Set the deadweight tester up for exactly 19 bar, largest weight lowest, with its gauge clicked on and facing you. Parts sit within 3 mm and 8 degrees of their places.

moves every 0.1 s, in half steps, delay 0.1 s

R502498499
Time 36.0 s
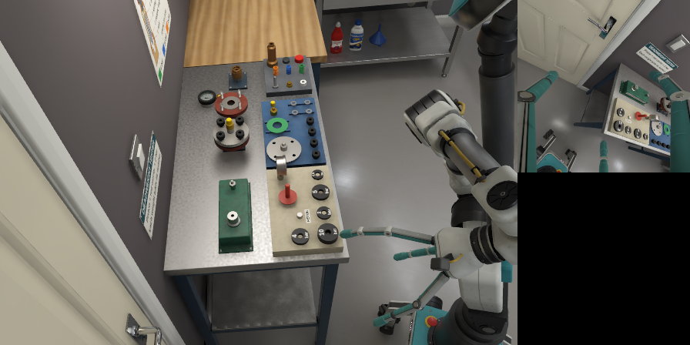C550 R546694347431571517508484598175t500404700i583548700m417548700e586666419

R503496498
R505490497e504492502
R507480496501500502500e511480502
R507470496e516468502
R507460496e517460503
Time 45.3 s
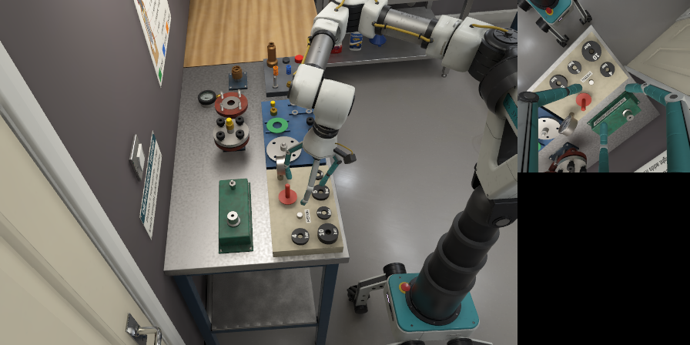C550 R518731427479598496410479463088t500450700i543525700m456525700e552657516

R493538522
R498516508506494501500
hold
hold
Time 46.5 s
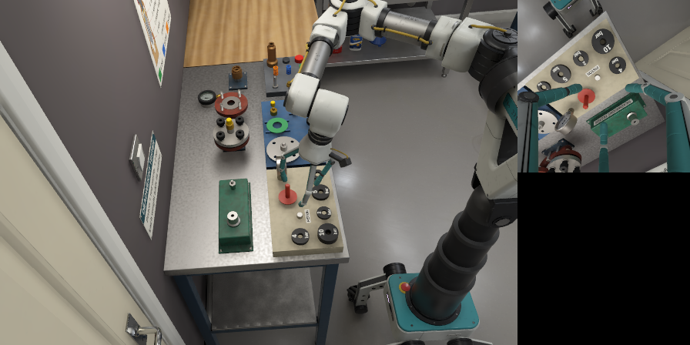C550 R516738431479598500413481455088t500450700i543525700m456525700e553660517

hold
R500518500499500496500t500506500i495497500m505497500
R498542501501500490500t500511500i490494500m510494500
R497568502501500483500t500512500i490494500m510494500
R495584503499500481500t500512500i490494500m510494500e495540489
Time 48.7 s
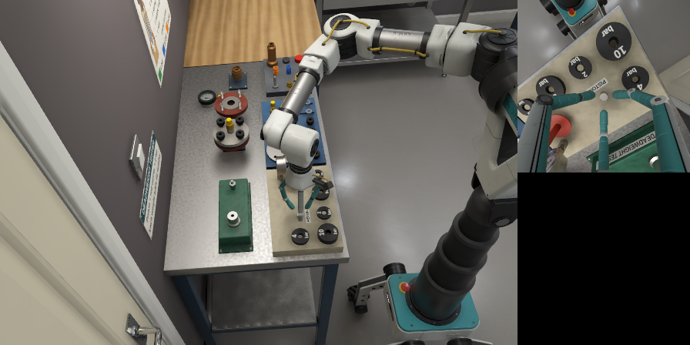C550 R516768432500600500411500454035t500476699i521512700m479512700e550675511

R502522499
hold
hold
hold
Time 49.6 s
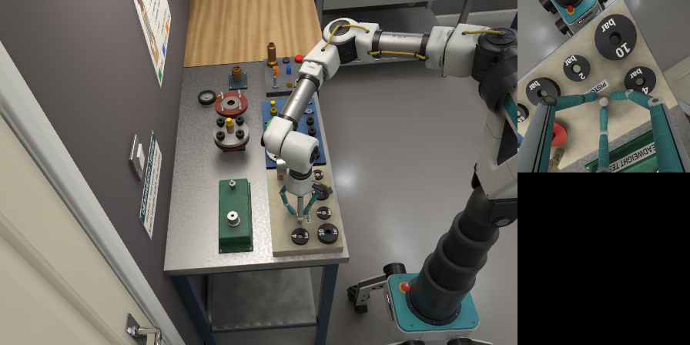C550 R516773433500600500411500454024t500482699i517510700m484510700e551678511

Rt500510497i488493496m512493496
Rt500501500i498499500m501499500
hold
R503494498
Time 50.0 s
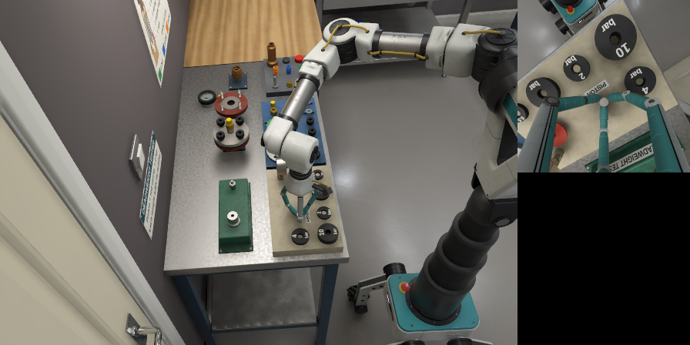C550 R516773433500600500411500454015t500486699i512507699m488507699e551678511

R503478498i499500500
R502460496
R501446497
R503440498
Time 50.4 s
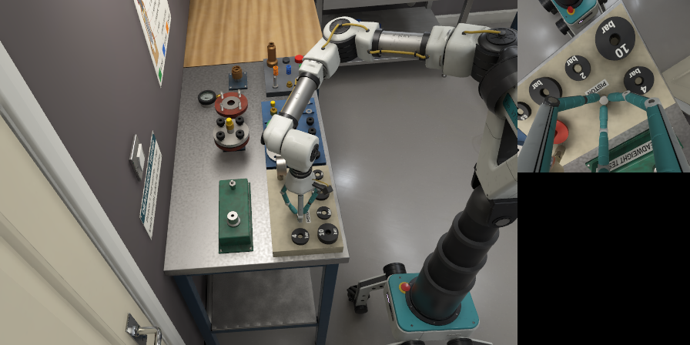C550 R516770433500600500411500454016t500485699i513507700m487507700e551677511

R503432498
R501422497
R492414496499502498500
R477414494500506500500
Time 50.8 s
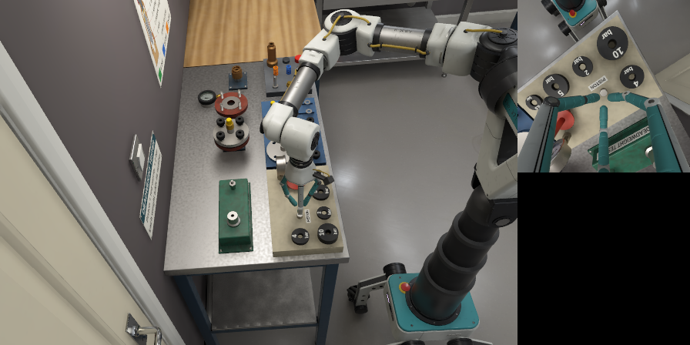C550 R516759432500600500411500454016t500485699i512507700m487507700e551672512

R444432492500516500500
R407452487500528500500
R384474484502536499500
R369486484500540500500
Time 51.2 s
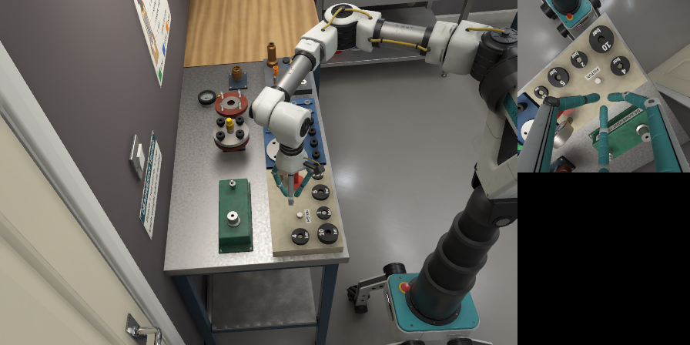C550 R507747431500600500408500461016t500485699i512507700m487507700e548667509

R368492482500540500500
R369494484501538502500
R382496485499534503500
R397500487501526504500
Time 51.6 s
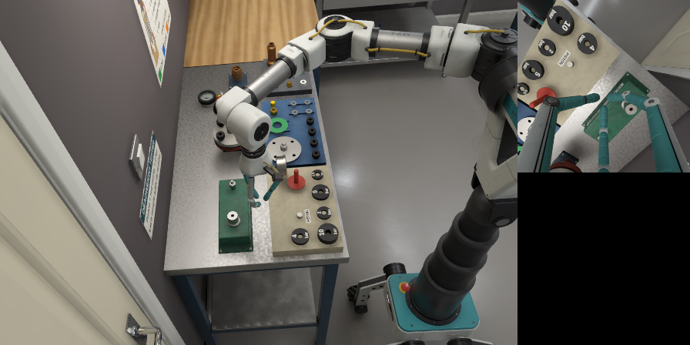C550 R485745429502600500401502484016t500485699i512507700m487507700e542667495

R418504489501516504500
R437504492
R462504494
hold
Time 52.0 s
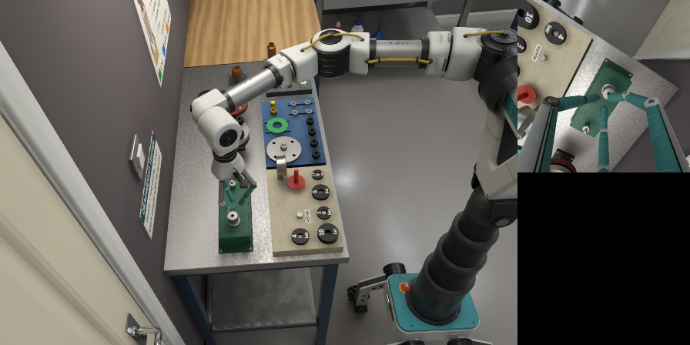C550 R469746427501600500400501495016t500485699i512507700m487507700e539667482

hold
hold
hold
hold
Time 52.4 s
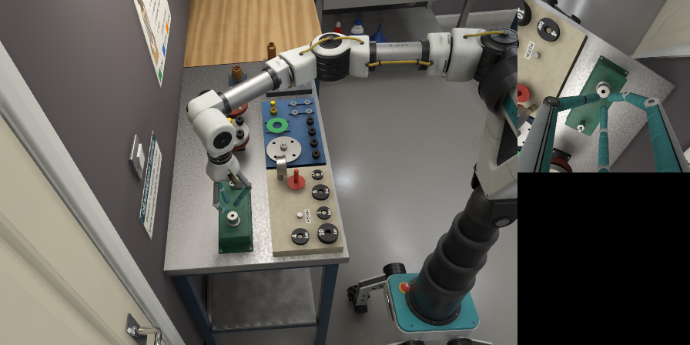C550 R466747426500600500400500495016t500485699i512507700m487507700e538668480

R528500503t500495500i505503500m495503500
R558502504t500490500i509505500m492505500
R592506508e521500582
R614510513e524498590
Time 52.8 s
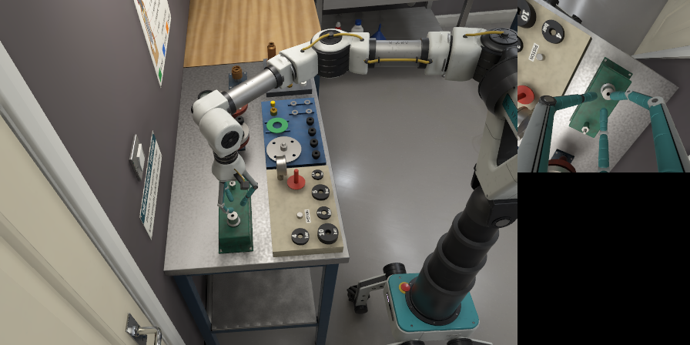C550 R472747427499600500400499495031t500478700i519511700m481511700e539668484

R626516512
R629526513
R623532512
R618540511
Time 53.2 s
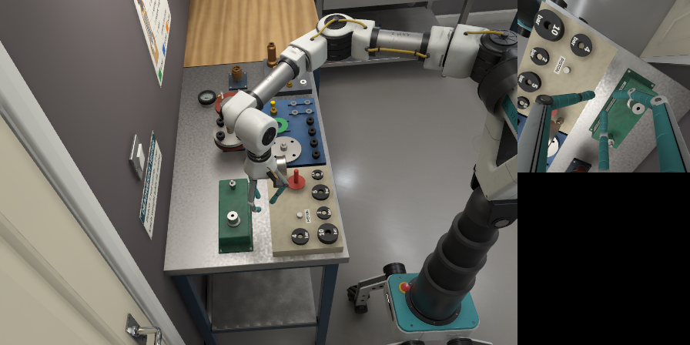C550 R492751430499600500400499495036t500475700i521512700m479512700e544667500

R607548508
R595552509
R578550506
R558542504
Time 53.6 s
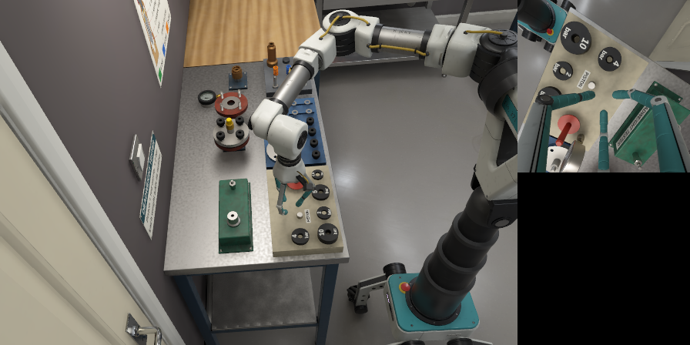C550 R510759432499600500400499495036t500475700i521512700m479512700e549671509

R537526502
hold
hold
hold
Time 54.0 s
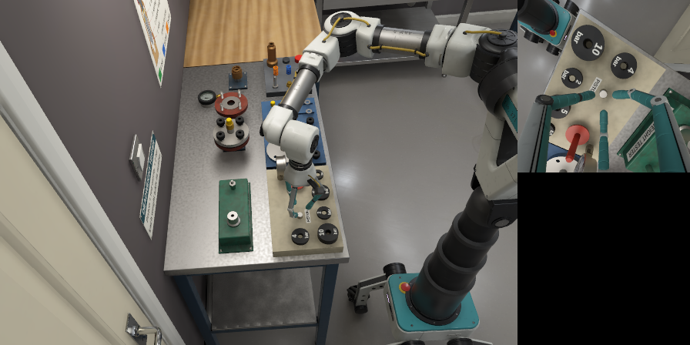C550 R515764433499600500400499495036t500475700i521512700m479512700e551674512

hold
R502518496
R504536495
R505548497
R503544498
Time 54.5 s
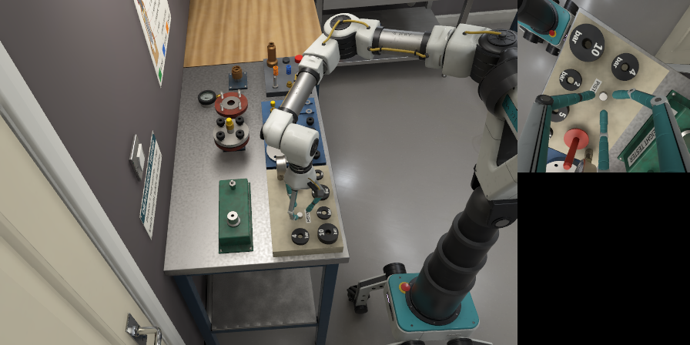C550 R516768432500600500400500495036t500475700i521512700m479512700e551675512

R502530499
hold
hold
hold
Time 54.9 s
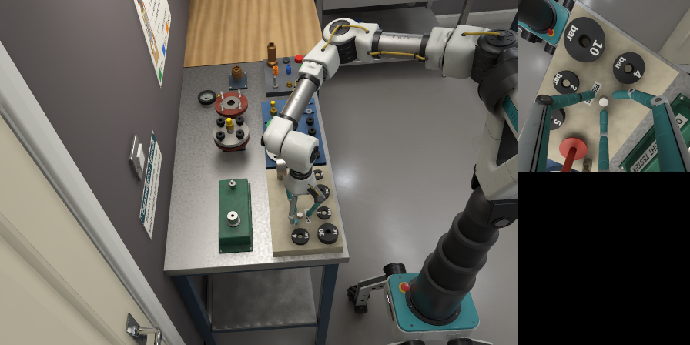C550 R516773432500600500400500495036t500475700i521512700m479512700e551678511

hold
Rt500506500i495497500m505497500
Rt500511500i490494500m509494500
Rt500506499i492495498m508495498
Rt500521492i473485488m527485488
Rt500503500i498499500m502499500
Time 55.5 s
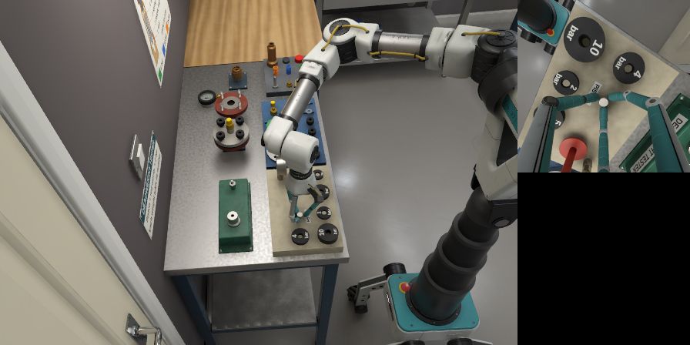C550 R516773432500600500400500495017t500484699i513507699m487507699e551678511

Rt500511497i486492495m514492495
Rt500525490i468481484m532482484
Rt500534483i457474473m543475473
R502490496t500529487i462477478m538478478
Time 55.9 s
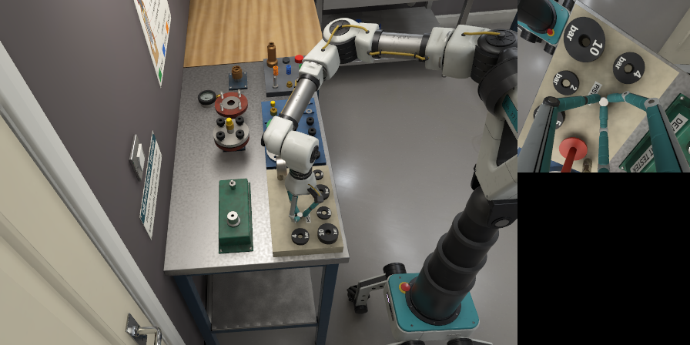C550 R516773432500600500400500495012t500487698i511507698m490506698e551678511

R502476496t500525489i466478481m534480481
R503462498t500524490i467478482m533480482
R503454498t500523490i468479482m532481482
R503452498t500523491
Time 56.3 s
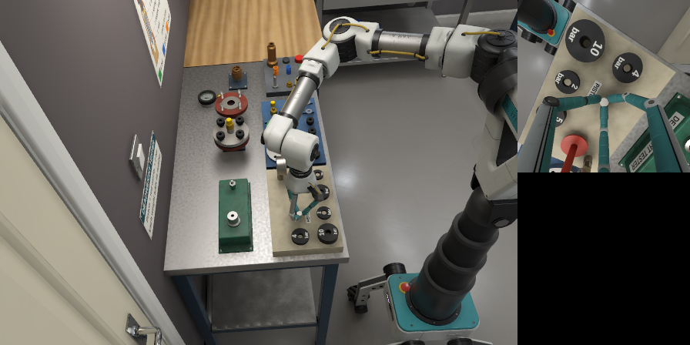C550 R516770432500600500400500495011t500488697i510507698m490506698e551677511

R501454497
R502464499
hold
R502490499
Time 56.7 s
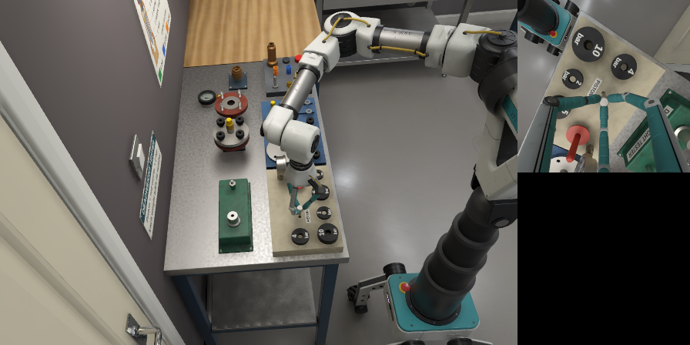C550 R516763432500600500400500495011t500488697i511507698m490506698e551673512

hold
hold
Rt500522491i468479482m532482483
R501494497
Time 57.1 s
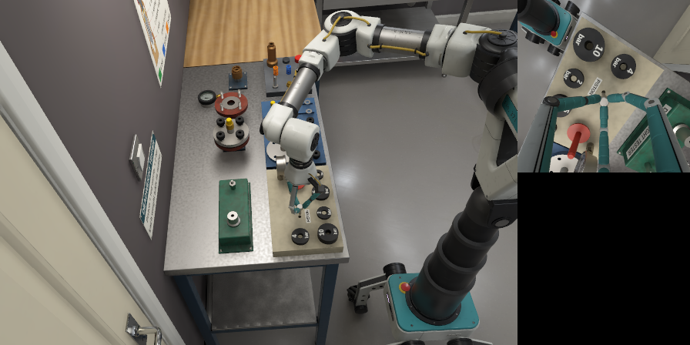C550 R516762432500600500400500495011t500488697i511507698m490506698e551673512

R492476496
R479452494
R461432492t500523490i467479481
R446422491
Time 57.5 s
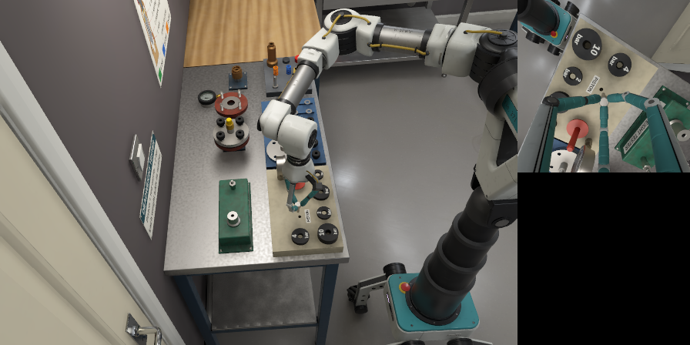C550 R513757432500600500400500495011t500488697i511507698m490506698e550672512

R423428489t500524491i466478481m533482482
R405444487t500525490i465477480m535481481e476472456
R390466487t500526490i464477479m536480480
R385482486
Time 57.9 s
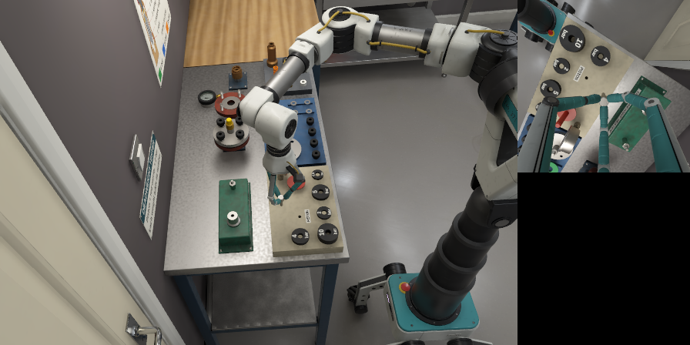C550 R500746430500600500400500495011t500488697i511507698m490506698e547666507

R382492485
R385496486t500525490i465478480m535481481
R399500486
R416502489t500524490i466478480m534482481
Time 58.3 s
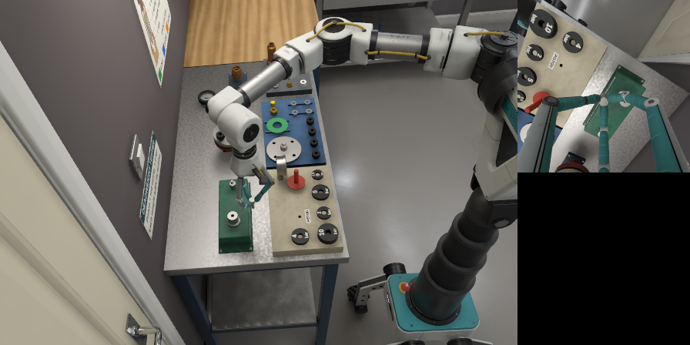C550 R479745428501600500400501495011t500488698i511507698m491506698e542666494

R434504491
R448506494
R468504495t500525490i464478479m534481481
Rt500526490i464477479m535481481
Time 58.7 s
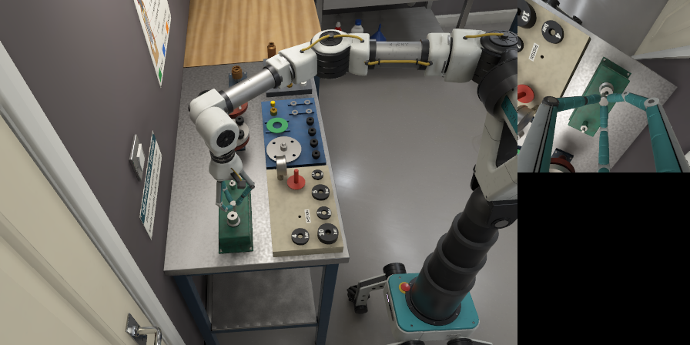C550 R467746427500600500400500495011t500488697i511506698m491506698e539667482

hold
hold
hold
Rt500525490i465478480m534481481
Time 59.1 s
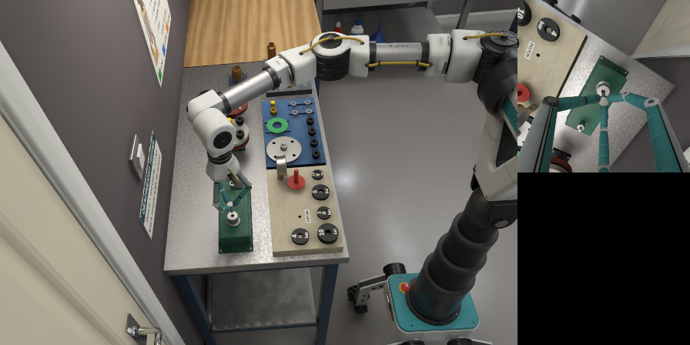C550 R466747427500600500400500495011t500488698i511506698m491506698e538667480

R503498498
R503504501
R501512502
R501520502
R500520500
R502520499
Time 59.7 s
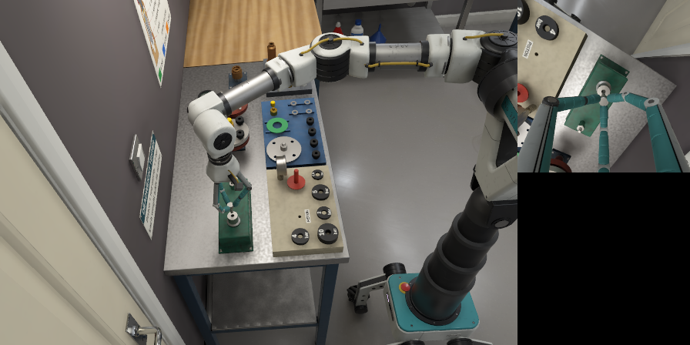C550 R466749427500600500400500495011t500488698i511506698m491506698e538668480

R502520499
R502526499
R503532498
R502536499
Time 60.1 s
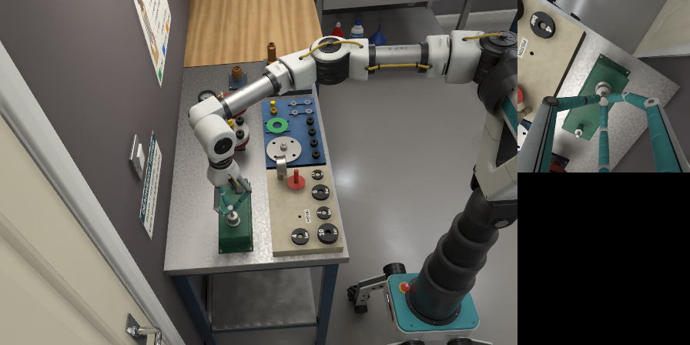C550 R466753427500600500400500495011t500488698i511506698m491506698e538670479

R502534499
R502522499
R503512501
Ri464478479
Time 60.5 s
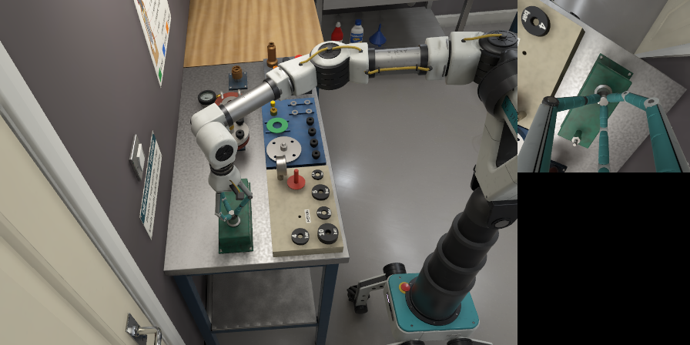C550 R466758427500600500400500495011t500487698i511506698m491506698e538673478

hold
hold
Rt500513496i481488491m518490492
Rt500500499i500500501m500500501
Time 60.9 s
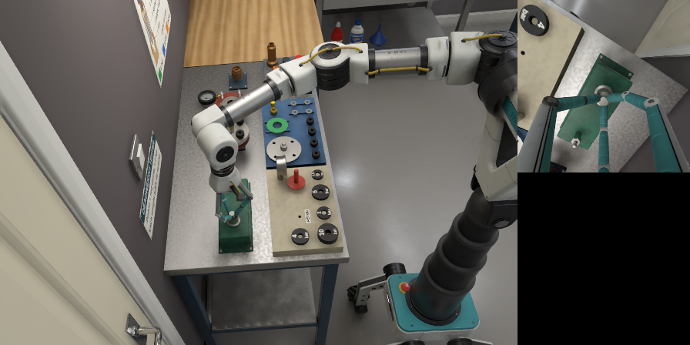C550 R466759427500600500400500495011t500487698i511506698m491506698e538674479

Rt500499500i501500500m499500500
Rt500499500i501501500m499501500
Rt500499500i501501499m499501499
Rt500498500i501501500m498502500
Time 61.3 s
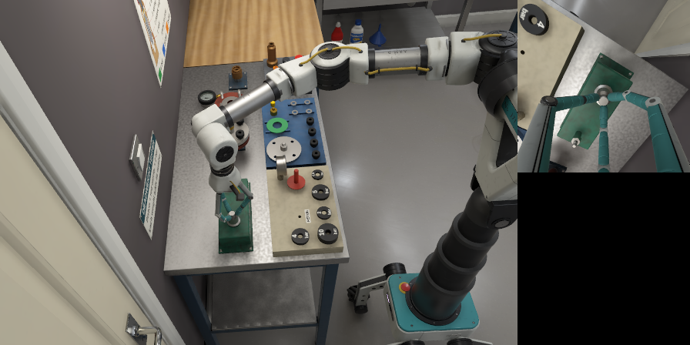C550 R466759427500600500400500495016t500484698i514507699m489506698e538674479

Rt500492500i507505500m492505500
Rt500492501i508506501m491505501
Rt500495501i508505501
Ri502501501
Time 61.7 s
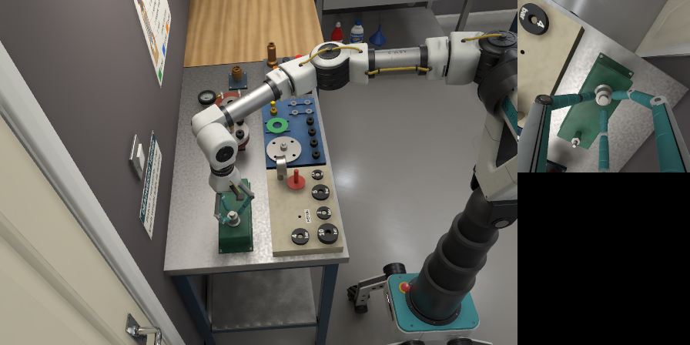C550 R466759427500600500400500495033t500476699i521512699m481511699e538674479

R503484498
R503458498
R516438506500504500500m499500501
R538430521500508500500
